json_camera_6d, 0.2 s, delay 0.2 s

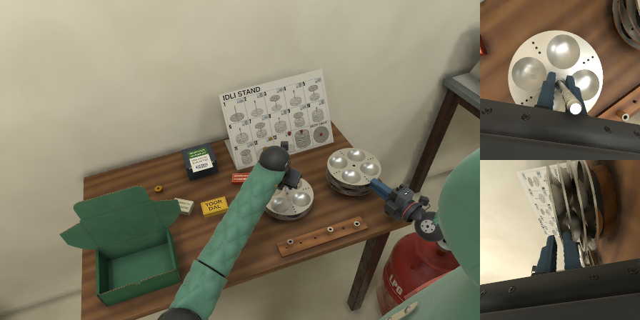R 444 80 1138, -56 -55 62, 8 71 70, 12. L 158 83 1158, 29 38 88, 86 30 -41, 16. Base. Camera 991, -9 -70 -71
{"right": {"position": [0.444, 0.080, 1.138], "rotation": [0.824, -0.446, 0.349, 0.084, 0.705, 0.704], "gripper": 0.012}, "left": {"position": [0.158, 0.083, 1.158], "rotation": [0.421, -0.873, 0.245, 0.861, 0.299, -0.411], "gripper": 0.016}, "base": [0.000, 0.000, 0.000]}

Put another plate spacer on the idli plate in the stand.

{"right": {"position": [0.434, 0.072, 1.148], "rotation": [0.825, -0.446, 0.348, 0.086, 0.706, 0.703], "gripper": 0.012}, "left": {"position": [0.160, 0.097, 1.172], "rotation": [0.420, -0.874, 0.243, 0.862, 0.300, -0.409], "gripper": 0.000}, "base": [0.000, 0.000, 0.001]}
